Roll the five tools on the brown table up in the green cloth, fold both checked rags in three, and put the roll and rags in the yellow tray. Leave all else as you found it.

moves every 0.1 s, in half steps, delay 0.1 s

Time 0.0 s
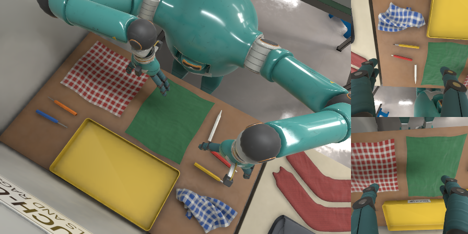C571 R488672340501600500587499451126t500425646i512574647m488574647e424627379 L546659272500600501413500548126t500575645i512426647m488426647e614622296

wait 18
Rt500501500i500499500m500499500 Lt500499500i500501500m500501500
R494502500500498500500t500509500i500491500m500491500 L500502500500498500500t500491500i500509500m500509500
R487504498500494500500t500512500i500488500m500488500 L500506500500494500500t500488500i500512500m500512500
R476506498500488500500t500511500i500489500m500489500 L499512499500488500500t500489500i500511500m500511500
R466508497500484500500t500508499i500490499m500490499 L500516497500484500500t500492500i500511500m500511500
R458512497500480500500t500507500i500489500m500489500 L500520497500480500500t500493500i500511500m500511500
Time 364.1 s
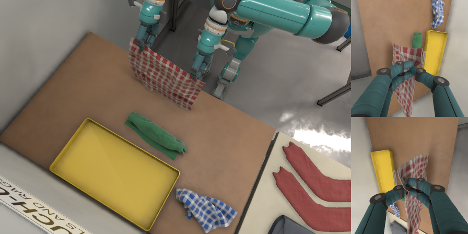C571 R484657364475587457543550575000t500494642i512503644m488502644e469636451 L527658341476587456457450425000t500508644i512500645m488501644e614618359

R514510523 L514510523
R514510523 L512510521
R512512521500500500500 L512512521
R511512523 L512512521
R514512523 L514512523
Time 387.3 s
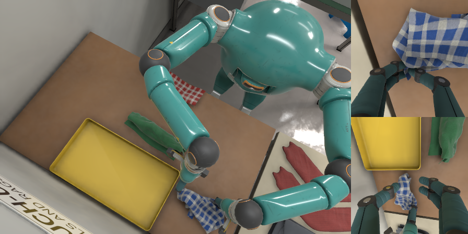C571 R519684261490598482549520585040t500471645i512528646m488527647e494644338 L559715236500600499423501564000t500505641i512491644m488491644e629653260

Li500520491m500519491
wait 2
L500506500
L500500500
L500488500
L500474503t500480488i500520490
L500460503
L500454503
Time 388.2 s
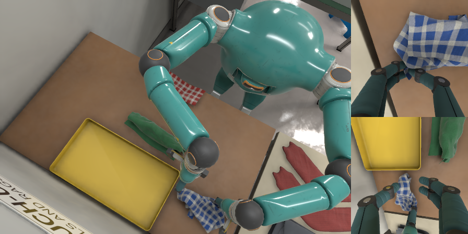C571 R519684261490598482549520585040t500471645i512528646m488527647e494644338 L559713236501600500423501564000t500506641i512492645m488491645e629651261

L499456504494500503500
L500456508491500506500
L500456511490500507500
L498458513489500508500
L498458513487500507500
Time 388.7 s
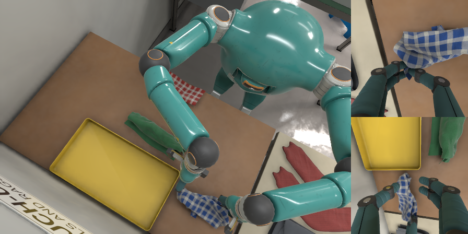C571 R519684261490598482549520585040t500471645i512528646m488527647e494644338 L559700237497600494423501564000t500506641i512492645m488491645e632645261

L498458513490500507500
L497460511490500507500
L498468510491500506500
L498476507493500504500
L499486504
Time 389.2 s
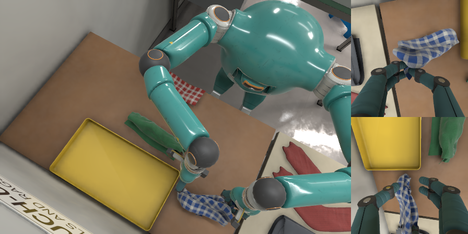C571 R519684261490598482549520585040t500471645i512528646m488527647e494644338 L558690240491598484423503564000t500506641i512492645m488491645e636639262

hold
hold
hold
hold
hold
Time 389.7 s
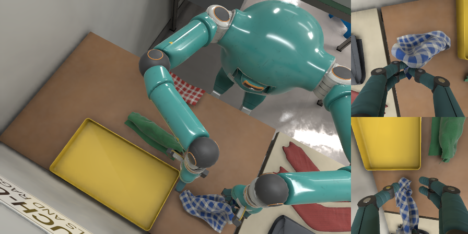C571 R519684261490598482549520585040t500471645i512528646m488527647e494644338 L558688241490598483423504564000t500506641i512492645m488491645e637639262

hold
Rt500499500i500501500m500501500 L500498500
R500500500497502497500t500495500i500505500m500506500 L500494500497502500500
R500498503494502494500 L500486503494506500500
R500496508493500490500 L499474504492512500500
R500494514489500486500m500502500 L497460506487516501500
R501494516486502483500 L497450506484520501500
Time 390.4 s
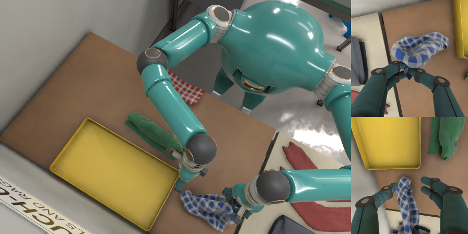C571 R519684262494598479550521584049t500467645i512532646m488532647e492644340 L557685241489597479426506567000t500506641i512492645m488491645e637637263

R503492517485502479500 L497446508483524500500
R503494517485502479500 L497444508482526498500
R501494518485502479500e464512546 L496442507482524498500e510468513
R503494517485502479500e467510546 L497442506480524500500
R503492517483502477500 L498440507480524500500
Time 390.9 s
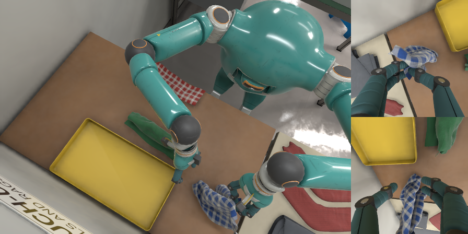C571 R520682266511593466555523580050t500466645i512532646m488533647e482648351 L556670243484593467442518580000t500505641i512492645m488491645e639630265

R503494517483502477500 L497442508483526500500
R503494517486502477500 L496444507483524500500
R503494517485502479500 L497446506480522497500
R504494518483502477500 L498444507477522494500
R503496517483500477500 L500444508479522493500
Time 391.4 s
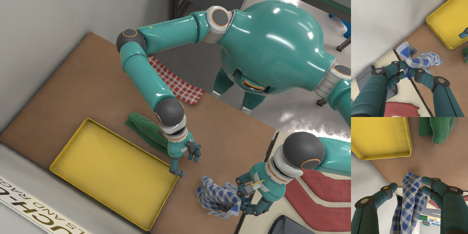C571 R521680270529583452562522575050t500466645i512532646m488533647e474653364 L555654244475586456462533586000t500505641i512492645m488491645e642624268

R503496517485500479500 L500444508479522493500
R503494517485502479500 L500446506477520491500
R504494518485502479500 L500446506477520491500
R503496517483502477500 L500444506479520490500m500519491
R504496516483502477500e490514547 L500446506480520491500
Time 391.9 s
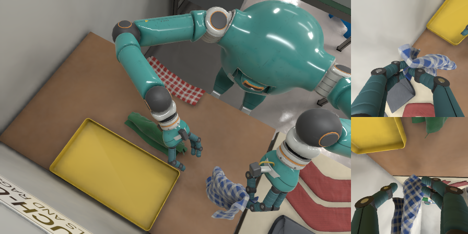C571 R522678275543567440568520571050t500466645i512532646m488533647e469659377 L555639246471578444482553583000t500505641i512492645m488492645e642618271

R504496516483502477500e492510547 L498446507479520493500e505476517
R505494517485500479500 L500446506477520491500t500480488
R505494517485500479500 L500444506477520491500
R504496516485500479500 L500446506479520493500e503492506
R503496514486502480500 L500452506480518494500
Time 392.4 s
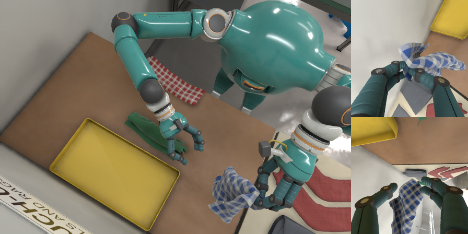C571 R524676279554547431572516567050t500466645i512532646m488533647e467662389 L555624247466568436502569572000t500505641i512492645m488492645e643612275

R504496513487502481500 L501460504483516494500e499498501
R503498509490500487500 L500470503487510496500m500519490
R501500504493500493500 L500484500493506496500
L500492500
hold
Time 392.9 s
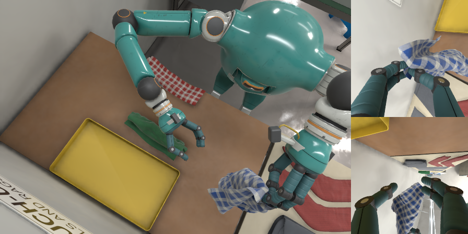C571 R524675282559532426575512565050t500466645i512532646m488533647e466666396 L555614248461561431515578561000t500505641i512492645m488492645e643611276

hold
R500500500
hold
hold
hold
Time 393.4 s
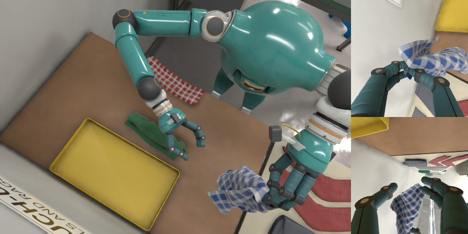C571 R524675282559532426575512565050t500466645i512532646m488533647e466667396 L555614248461561431515578561000t500505641i512492645m488492645e643611276

hold
hold
hold
hold
hold
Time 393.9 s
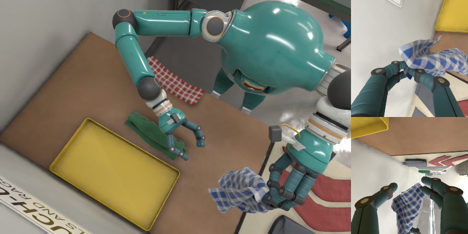C571 R524675282559532426575512565050t500466645i512532646m488533647e466667396 L555614248461561431515578561000t500505641i512492645m488492645e643611276

hold
hold
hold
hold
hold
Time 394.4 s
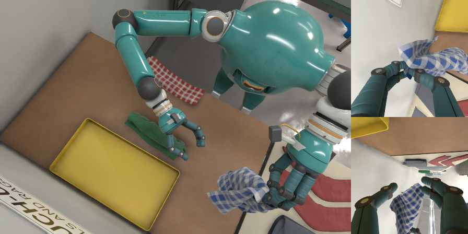C571 R524675282559532426575512565050t500466645i512532646m488533647e466667396 L555614248461561431515578561000t500505641i512492645m488492645e643611276

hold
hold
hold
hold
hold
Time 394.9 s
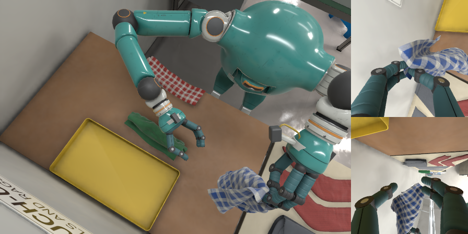C571 R524675282559532426575512565050t500466645i512532646m488533647e466667396 L555614248461561431515578561000t500505641i512492645m488492645e643611276

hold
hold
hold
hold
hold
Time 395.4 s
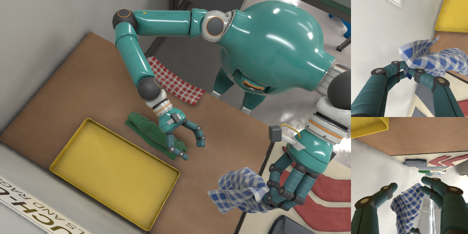C571 R524675282559532426575512565050t500466645i512532646m488533647e466667396 L555614248461561431515578561000t500505641i512492645m488492645e643611276

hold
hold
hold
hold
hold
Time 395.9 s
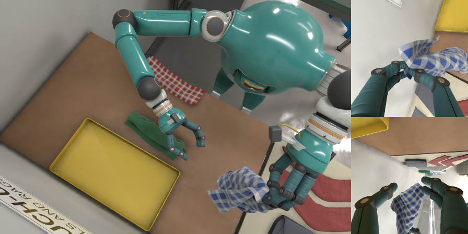C571 R524675282559532426575512565050t500466645i512532646m488533647e466667396 L555614248461561431515578561000t500505641i512492645m488492645e643611276

R500498500t500501500m500499500
R500494497t500502500i500499500m500498500
R502488493496502501500t500511498i500492499m500491498
R503480486493502504500t500502500i500499500m500498500
R505468479489504506500t500511497i500491498m500491498
R505460470486506505500t500498501i500500501m500500501
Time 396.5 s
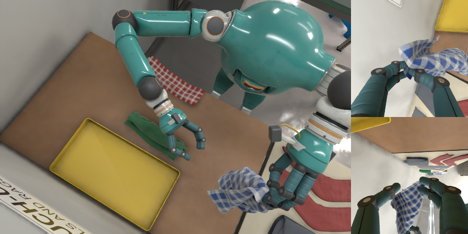C571 R525672279557530424576516563039t500472645i512529646m488528646e466666394 L555614248461561431515578561000t500505641i512492645m488492645e643611276

R505456468484506507500t500506499i500495499m500495499
R505452468483506508500t500496502i500502501m500503501e502482476
R505452468483506508500e503478475
R505454468484506507500m500503501
R503454466484506507500 L500500500
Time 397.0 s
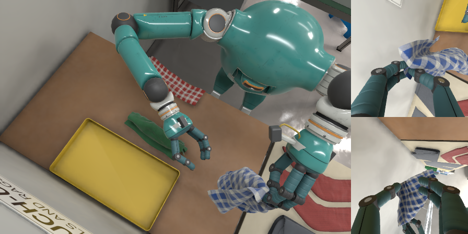C571 R526659271551522417577531556038t500472645i512527646m488527646e467662387 L555614248461561431515578561000t500505641i512492645m488492645e643611276

R503452466483506508500
R505452468483506508500
R503458472484506507500
R502464476489506506500
R502474482493504504500
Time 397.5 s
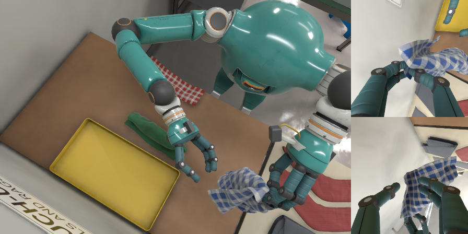C571 R527647262546513412577544547039t500471646i512528646m488528647e468659379 L555614248461561431515578561000t500505641i512492645m488492645e643611276

R500484489494502503500
hold
R500498500
hold
hold
R507498487t500501500
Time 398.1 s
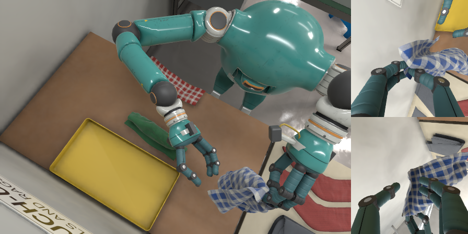C571 R527644260545511411577546544039t500471646i512528646m488528647e469659376 L555614248461561431515578561000t500505641i512492645m488492645e643611276

R514494475t500505498i500497499m500496499
R516492470t500503500i500497500m500496500
R516494473t500506498i500496499m500495499e509496472
R512496478t500513497i500490498m500490498e507494479
R509496483t500503501i500496501m500496501
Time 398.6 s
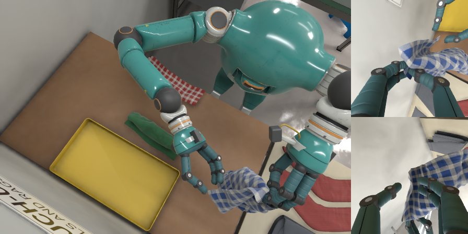C571 R531642254545511411577546544032t500475645i512525646m488524646e471659370 L555614248461561431515578561000t500505641i512492645m488492645e643611276

R509498486m500498501
R509500486t500501500i500499500m500498500
R507500487t500500501i500498500m500499500
R506500489t500504499i500497499m500496499
R504498493t500508497i500494498m500494498
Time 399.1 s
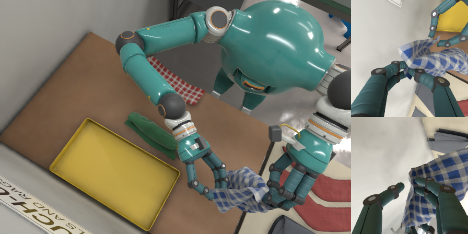C571 R533642250545511411577546544021t500481645i512520646m488519646e473659365 L555614248461561431515578561000t500505641i512492645m488492645e643611276

Rt500499501i500500501m500501501
Rt500496501m500502501
Rt500497502i500500501m500501501
Rt500503500m500498500
Rt500501500i500498500m500498500
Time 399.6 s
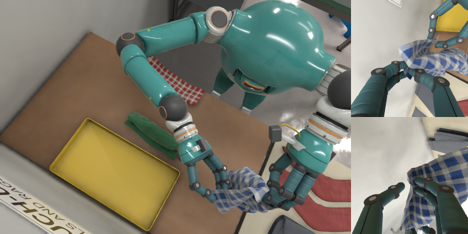C571 R534642249545511411577546544020t500481645i512518647m488518646e473659364 L555614248461561431515578561000t500505641i512492645m488492645e643611276

Rt500505498i500496499m500496499
Rt500502500i500497500m500497500
Rt500504499i500497499m500497499
Rt500500502i500499501m500499501
Rt500505499i500496499m500496499
Rt500501501i500498501m500498501
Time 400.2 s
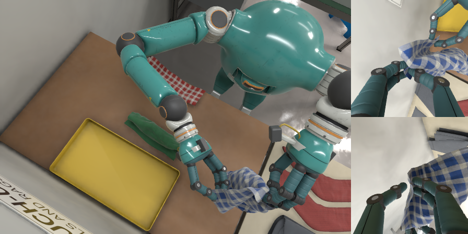C571 R534642249545511411577546544009t500487645i512513646m488513646e473659364 L555614248461561431515578561000t500505641i512492645m488492645e643611276

Rt500504498i500497499m500497499
Rt500509496i500493497m500493497
Rt500502500i500499500m500499500
Rt500505499i500496499m500496499
Rt500499503i500499502m500499502
Rt500501502
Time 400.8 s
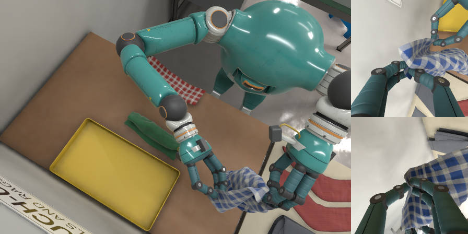C571 R534642249545511411577546544000t500493644i512509645m488509645e473659364 L555614248461561431515578561000t500505641i512492645m488492645e643611276

Rt500501502i500498501m500498501
Rt500504500i500496500m500496500
Rt500505500i500495500m500495500
Rt500505500i500495500m500494500
Rt500502499i500493499m500493499
Rt500510496i500492497m500492497
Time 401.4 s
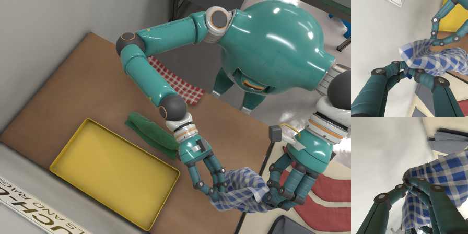C571 R534642249545511411577546544000t500493647i512507648m488506648e473659364 L555614248461561431515578561000t500505641i512492645m488492645e643611276

Rt500520489i500484492m500484492
Rt500529483i500478488m500478488
Rt500530481i500477487m500477487
hold
hold
hold
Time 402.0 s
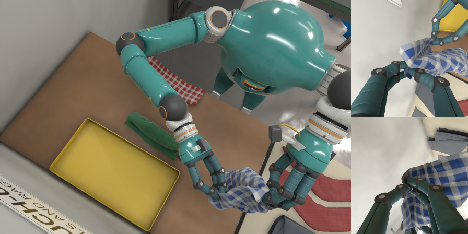C571 R534642249545511411577546544000t500495646i512503647m488505647e473659364 L555614248461561431515578561000t500505641i512492645m488492645e643611276

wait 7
Lt500482490i500518491m500517492
Lt500492497i500509496m500509496
Lt500509503i500494501m500495501
Lt500514504i500490501m500490501
Lt500516504i500489501m500489501
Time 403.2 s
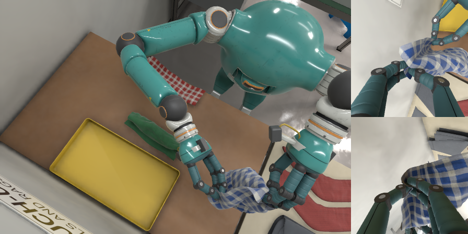C571 R534642249545511411577546544000t500495646i512503647m488505647e473659364 L555614248461561431515578561000t500506642i512491646m488491645e643611276

Lt500510503i500492501m500492501
Lt500503501i500497501m500497501
hold
Lt500504500i500496500m500496500
hold
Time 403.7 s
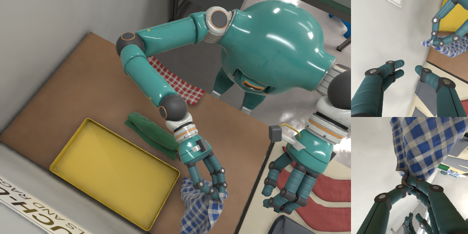C571 R534642249545511411577546544000t500495646i512503647m488505647e473659364 L555614248461561431515578561022t500520646i512481647m488481647e643611276

hold
hold
L501498501t500503500i500496500m500497500
L506496500i500497500m500497500
L510494502t500504500i500495500m500495500
